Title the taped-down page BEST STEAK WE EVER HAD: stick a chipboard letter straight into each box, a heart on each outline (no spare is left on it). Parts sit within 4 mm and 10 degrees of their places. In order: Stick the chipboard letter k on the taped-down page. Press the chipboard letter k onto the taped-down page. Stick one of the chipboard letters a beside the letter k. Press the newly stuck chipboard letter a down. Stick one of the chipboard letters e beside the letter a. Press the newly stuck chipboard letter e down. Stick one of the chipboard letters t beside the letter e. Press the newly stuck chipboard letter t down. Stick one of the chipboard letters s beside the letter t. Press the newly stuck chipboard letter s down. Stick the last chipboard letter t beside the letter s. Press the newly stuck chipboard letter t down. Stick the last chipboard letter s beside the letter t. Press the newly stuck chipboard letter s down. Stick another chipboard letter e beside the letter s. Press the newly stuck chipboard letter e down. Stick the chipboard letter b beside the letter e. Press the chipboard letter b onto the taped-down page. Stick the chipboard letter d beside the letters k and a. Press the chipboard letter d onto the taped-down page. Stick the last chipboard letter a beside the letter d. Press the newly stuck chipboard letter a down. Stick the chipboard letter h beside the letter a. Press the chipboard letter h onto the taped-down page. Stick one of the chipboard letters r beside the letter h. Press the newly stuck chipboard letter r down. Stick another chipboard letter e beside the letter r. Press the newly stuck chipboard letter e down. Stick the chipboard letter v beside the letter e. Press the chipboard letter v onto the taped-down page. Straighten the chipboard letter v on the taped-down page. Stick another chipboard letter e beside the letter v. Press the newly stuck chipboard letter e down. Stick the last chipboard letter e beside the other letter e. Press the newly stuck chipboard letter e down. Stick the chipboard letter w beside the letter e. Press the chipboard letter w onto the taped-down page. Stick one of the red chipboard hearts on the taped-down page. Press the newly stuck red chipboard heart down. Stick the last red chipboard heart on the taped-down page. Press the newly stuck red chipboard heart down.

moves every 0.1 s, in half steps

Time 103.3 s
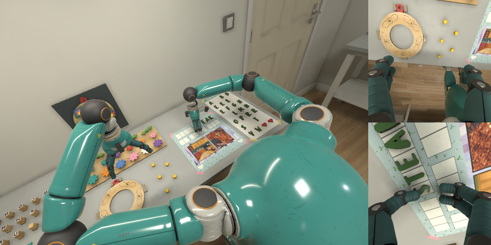C544 R489676423500600500521500402031t500475630i512523630m488523631e564618432 L434620335501600500583499556126t500575645i512426647m488426647e420597270

R502510490
R501514498
R500512500
Rt500499501
hold
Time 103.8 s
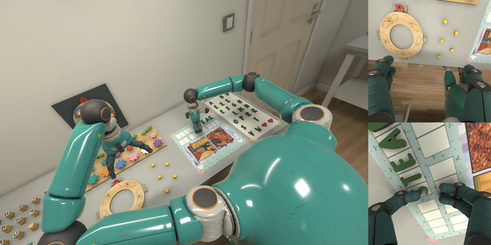C544 R489677422499600501521501402030t500476628i512523630m488523631e564619432 L434620335501600500583499556126t500575645i512426647m488426647e420597270

hold
R500496500t500498502
R504484500t500498503
R515480500
R530480501t500498500i500502500m500502500
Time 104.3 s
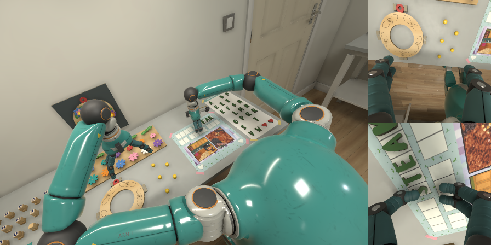C544 R491675422500600500521500402032t500474631i512523630m488523631e565618432 L434620335501600500583499556126t500575645i512426647m488426647e420597270

R554482503500498500500t500499499
R575484504500496500500
R592490505498494499500
R601494504498494499500
